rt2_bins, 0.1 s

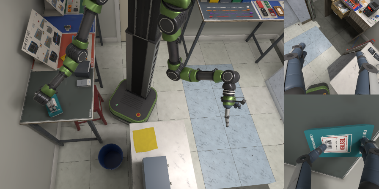R 578 -397 59, -4 -7 -100, 59 80 -8, 85, tips 0 -22 148, 12 80 143, -12 79 143. L 250 740 346, 20 61 -77, 97 -23 7, 126, tips 0 75 145, 12 -74 147, -12 -74 147. Base. Camera 856 377 1332, -44 -15 -89, -43 90 6

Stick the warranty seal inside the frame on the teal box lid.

0 128 127 131 128 128 128 115 128 120 129 128 123 128 128 121 128 128 128 128 128 128 128 0 128 128 128 128 128 128 128 128 128 128 128 128
